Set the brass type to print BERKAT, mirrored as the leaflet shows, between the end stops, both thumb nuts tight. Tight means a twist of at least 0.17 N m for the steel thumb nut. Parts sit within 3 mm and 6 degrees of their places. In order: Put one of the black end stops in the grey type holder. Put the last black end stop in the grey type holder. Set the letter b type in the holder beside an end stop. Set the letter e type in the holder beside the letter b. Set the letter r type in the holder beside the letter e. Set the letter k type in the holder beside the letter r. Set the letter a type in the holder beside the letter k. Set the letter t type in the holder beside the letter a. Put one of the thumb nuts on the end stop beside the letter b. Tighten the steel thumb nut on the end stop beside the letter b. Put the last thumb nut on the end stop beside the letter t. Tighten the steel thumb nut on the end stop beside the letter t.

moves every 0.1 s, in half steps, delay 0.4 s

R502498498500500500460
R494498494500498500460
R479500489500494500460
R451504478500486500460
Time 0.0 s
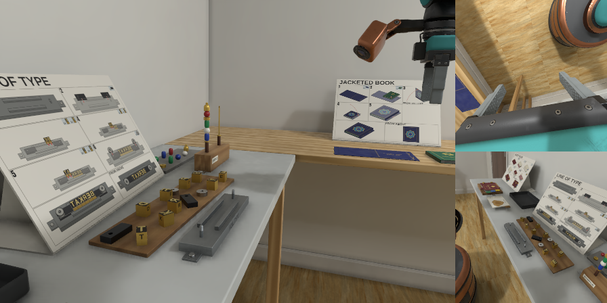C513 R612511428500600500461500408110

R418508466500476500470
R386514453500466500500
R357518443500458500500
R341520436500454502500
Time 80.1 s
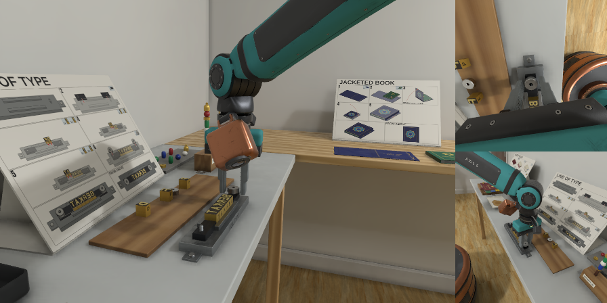C513 R505558409500600501599501490032

R500498498500528500500
R500498498500572500500
R500498498500612500500
R500498498500634500500
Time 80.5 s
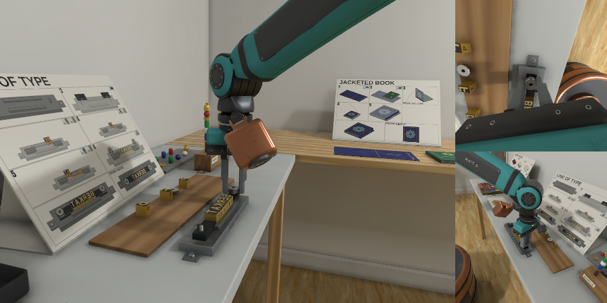C513 R505558409499600500600501505023

R500498498500642500500
R502498498500644500500
R502498498500646502500
R502498498500646502500
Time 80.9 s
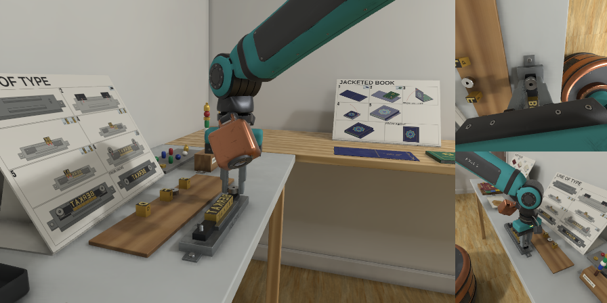C513 R505558409500600500597500475023

R502498496500646502500
R502498496502646500500
R502498496502646500500
R502498496500646500500
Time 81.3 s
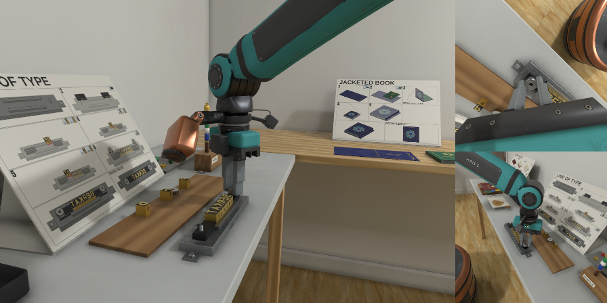C513 R505558410500600500551500414023

R502498496500644500500
R502498496500644500500
R502498496500644500500
R500498496500646500500
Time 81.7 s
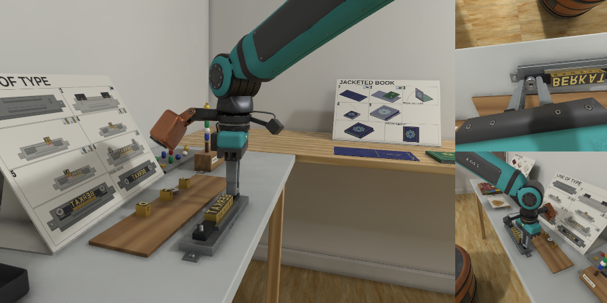C513 R505558410500600500473500404023

R500498496500646500500
R500498496500646498500
R500498496500646498500
R500498496500646500500
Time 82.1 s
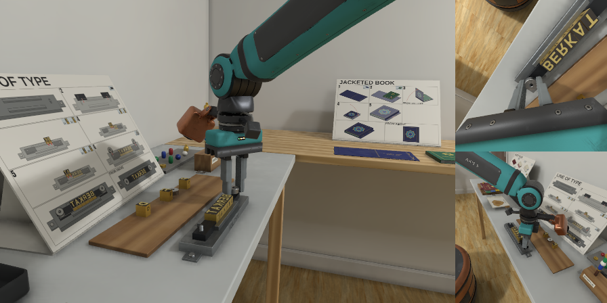C513 R505558410499600500412499453022

R500498496500646500500
R500498496500646500500
R500498496500644500500
R500498496500644500500
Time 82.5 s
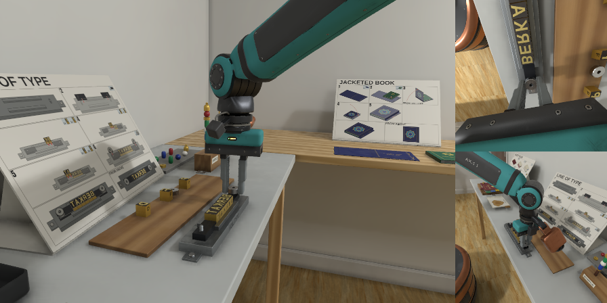C513 R505558410500600500405500531022

R500498496500644500500
R500498496498646500500
R500498496498646502500
R500498496500630502500
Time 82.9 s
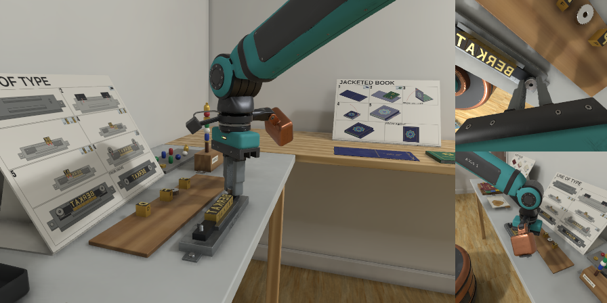C513 R505558410500600501457499590022

R500498496500588502500
hold
hold
hold
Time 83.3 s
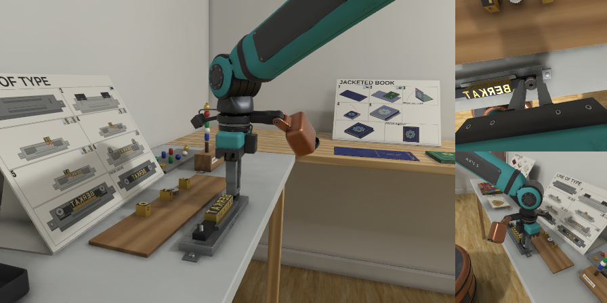C513 R505558410500600501535499594022

hold
R500498496500500500510
hold
hold
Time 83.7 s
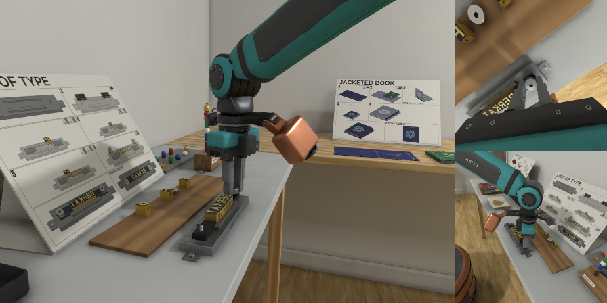C513 R505558410500600501567499574022

hold
R502498498500496500500
R500498498500462500500
R500498498500420500500
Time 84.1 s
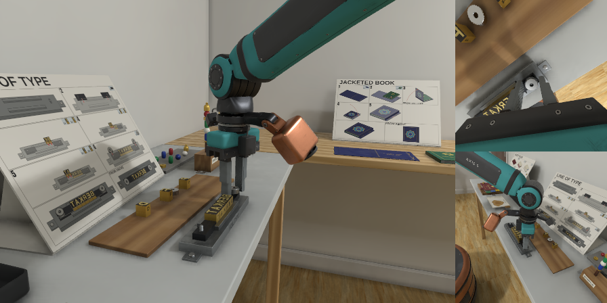C513 R505558409500600501568499573032

R500496498500382500500
R500496498500362500500
R502496498500356500500
R500496498500354500500
R502498498500354500500
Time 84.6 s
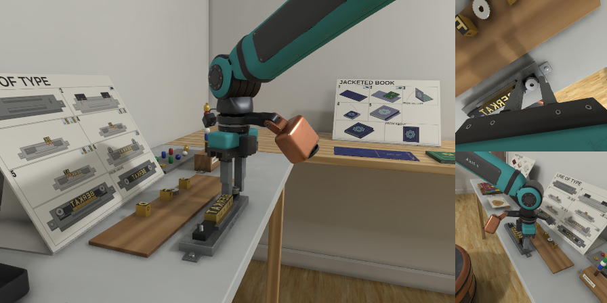C513 R505558409500600500556500583032

R500498496500354500500
R502498496502354500500
R502496496502356500500
R502496498502356502500
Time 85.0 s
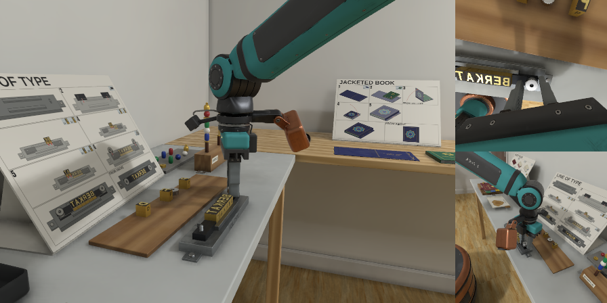C513 R505558409500600500482500598032

R500496498500356502500
R500496500500354502500
R500496498500354500500
R502496498500354500500
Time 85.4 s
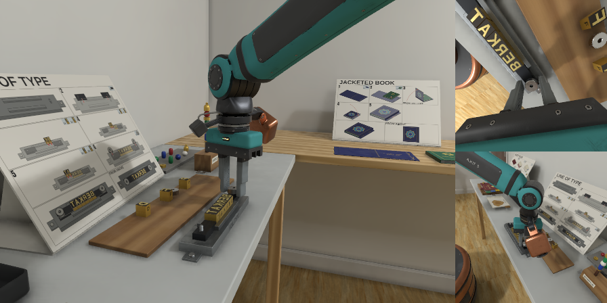C513 R505558409500600500416500555032

R502498498500354500500
R502498498500354500500
R502498498500356502500
R502496498500356502500
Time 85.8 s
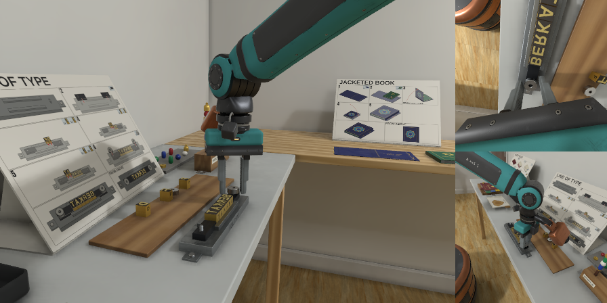C513 R505558409500600500402500478032

R502496498500356500500
R500496498500354500500
R500498498500354500500
R500498498498354500500
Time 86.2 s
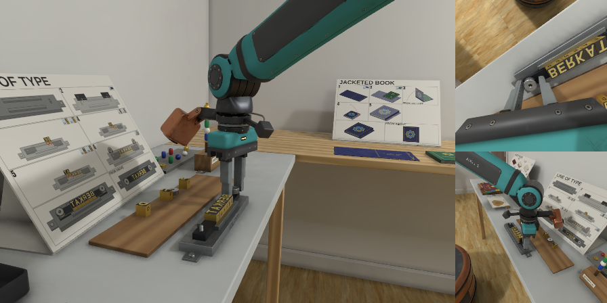C513 R505558409500600500449501414032

R502498498498354498500
R500496498500354498500
R500496498500356498500
R500496498500356500500
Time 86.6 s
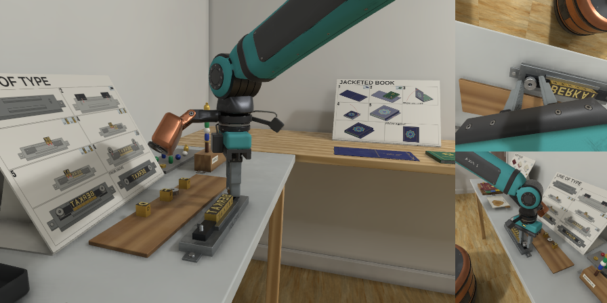C513 R505558409500600501526501403032

R502498498500380500500
R502498498500422500500
R502498498500462500468
hold
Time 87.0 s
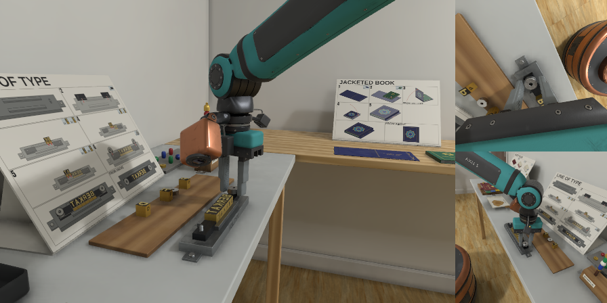C513 R505558409500600501588500452032

hold
hold
R500498498500526500500
R500498498500568500500
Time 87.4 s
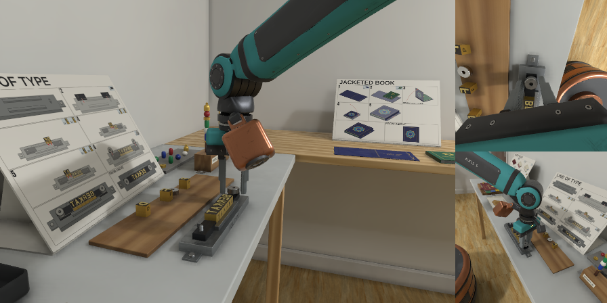C513 R505558409499600500600501503026

R500498498500608500500
R500498498500632500500
R500498498500642500500
R500498498500644500500
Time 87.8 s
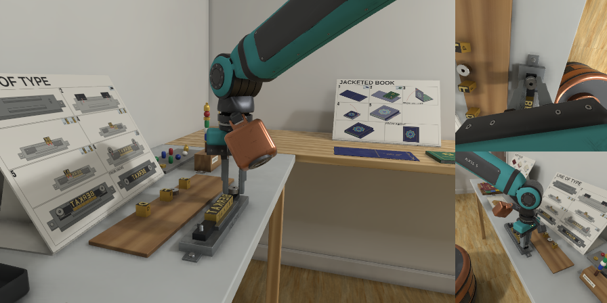C513 R505558409499600500600501503022

R502498498500646500500
R502498498500646500500
R502498498500646500500
R502498496500646500500
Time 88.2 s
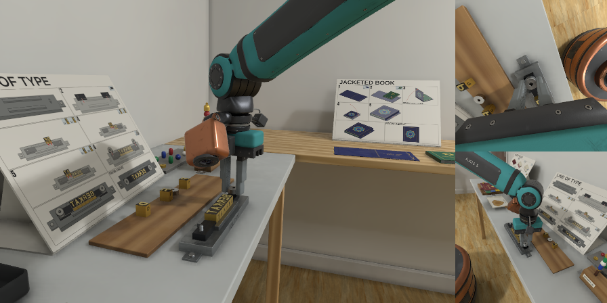C513 R505558409500600500582500442022

R502498496500646500500
R502498496500646500500
R502498494500646500500
R502498494500644500500
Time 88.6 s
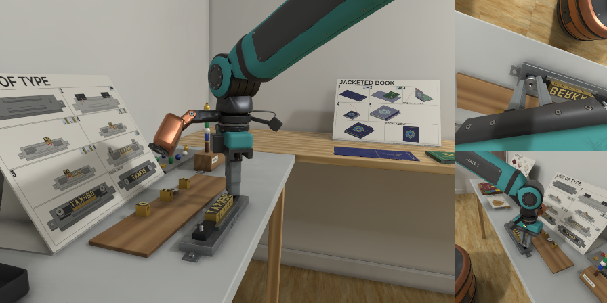C513 R504558410500600500515500401022

R502498494500644500500
R502498494500644500500
R502498492500646500500
R502498492500646500500
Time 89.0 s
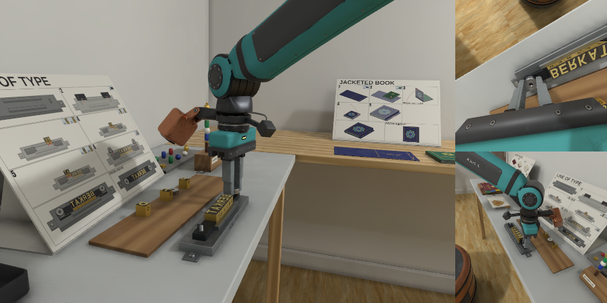C513 R504558410500600500439500421022

R500498492500646500500
R500498492500646500500
R500498492500646500500
R498498492500646500500
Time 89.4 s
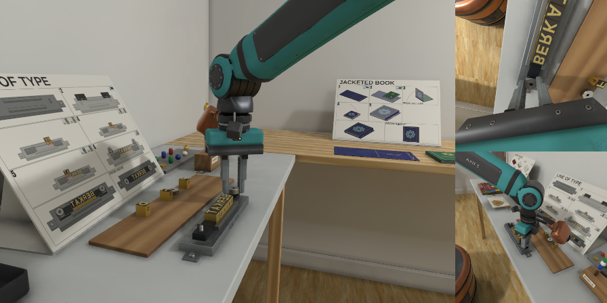C513 R505558410500600500401500489022

R498498492498644502500
R498498494498644502500
R498498494498644502500
R496498494498646502500
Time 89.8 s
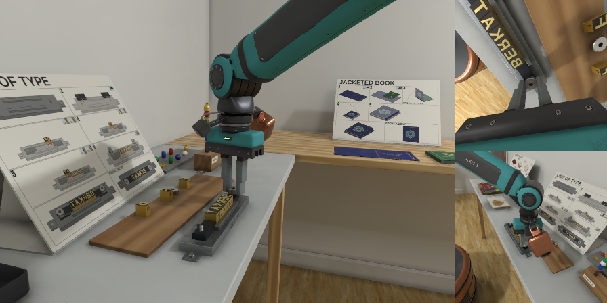C513 R505558410500600501424500564022

R496498494500646502500
R496498496500632502500
R496498496500592502500
hold
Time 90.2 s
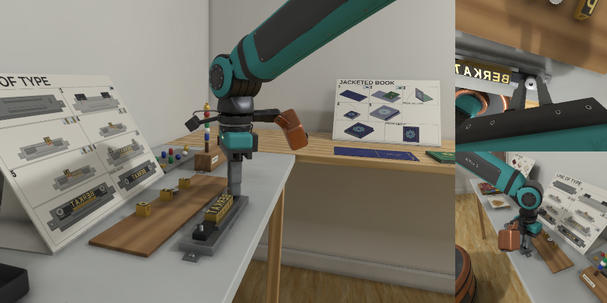C513 R505558410501600501493499600022

hold
hold
hold
R498498496500500502510
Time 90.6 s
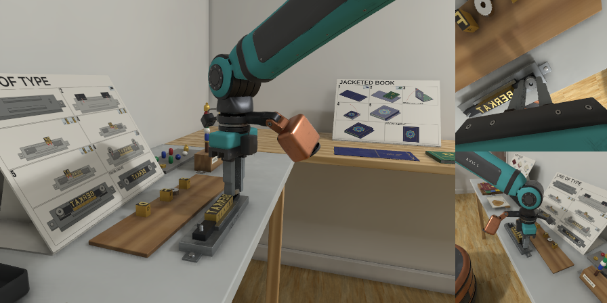C513 R505558409501600500562499579022

hold
R500498498500498502500
R500496500500466502500
R500496500500422502500
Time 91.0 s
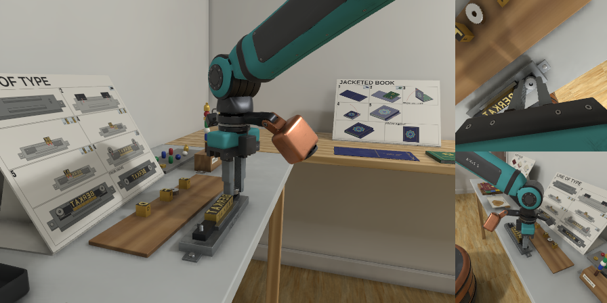C513 R505558409501600500568499574022

R498496500500382500500
R500496498500362500500
R500496498500356500500
R502496496500354500500
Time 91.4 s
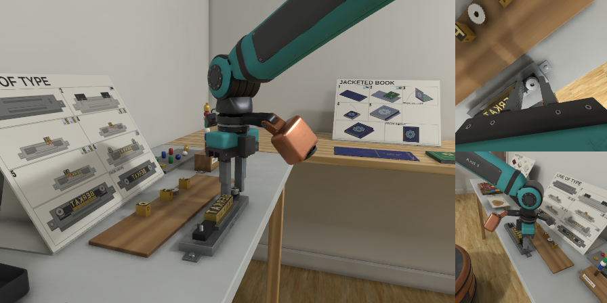C513 R505558409500600500566500575032

R502496498502352500500
R502498498502352500500
R500498498502352500500
R500498498500352500500
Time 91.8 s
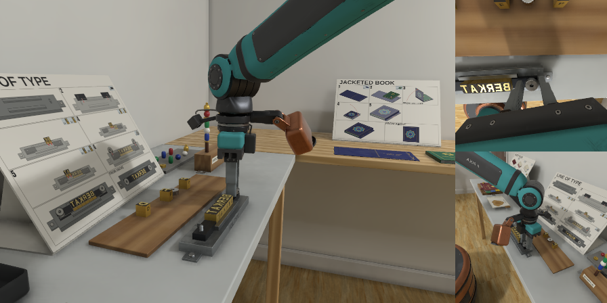C513 R504558410500600500503500600032

R500496498500352500500
R502496498500352502500
R502496496500354502500
R502496496500354502500
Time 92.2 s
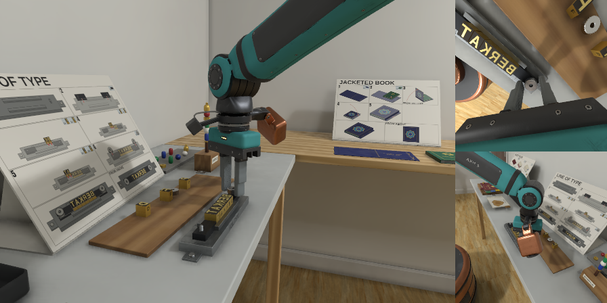C513 R504558410500600500429500571032

R502496498500354500500
R502498498500352500500
R502498498500352500500
R502498498500352502500
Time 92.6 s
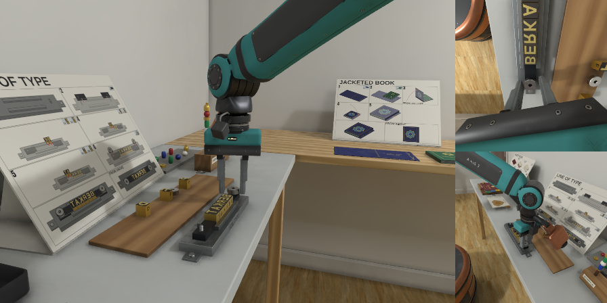C513 R504558410500600500400500497032

R502496498500354502500
R502496498500354500500
R500496498500354500500
R500498498500352500500
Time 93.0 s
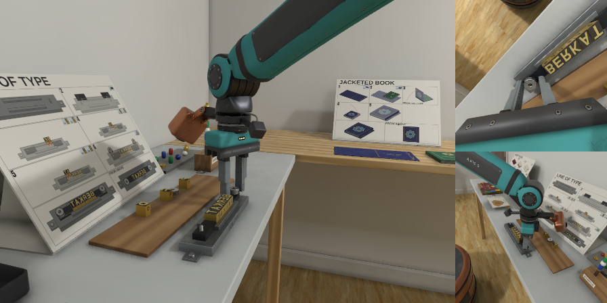C513 R504558409501600500434501425032

R500498498498352500500
R502498498498380500500
R502496498500424500468
hold
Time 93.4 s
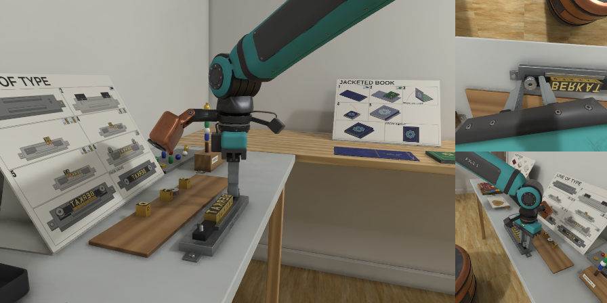C513 R505558409500600501509501400032

R500496498
hold
R500496498500502498500
R500496498500530498500
